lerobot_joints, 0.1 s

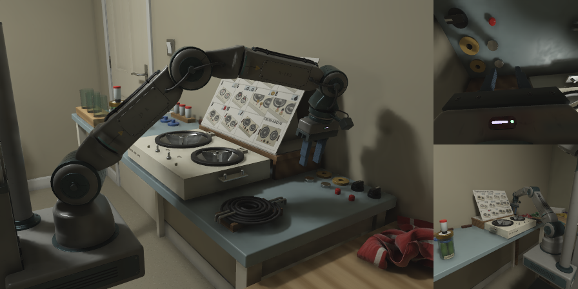R joints 23 41 -1 61 10 83 -116, 634 -206 74, -2 18 -98, -100 -3 2, 41. Torso joints 379. Base. Camera -83 -899 412, 49 82 -29, 86 -51 0
{"j1.pos": 22.5, "j2.pos": 41.0, "j3.pos": -1.1, "j4.pos": 61.2, "j5.pos": 9.9, "j6.pos": 83.1, "j7.pos": -116.5, "grip.pos": 38, "t1.pos": 379.2, "forward.pos": 0.0, "left.pos": 0.0, "turn_left.pos": 0.0}

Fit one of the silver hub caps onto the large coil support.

{"j1.pos": 20.8, "j2.pos": 43.4, "j3.pos": -0.6, "j4.pos": 61.2, "j5.pos": 9.8, "j6.pos": 80.1, "j7.pos": -115.1, "grip.pos": 38, "t1.pos": 379.2, "forward.pos": 0.0, "left.pos": 0.0, "turn_left.pos": 0.0}
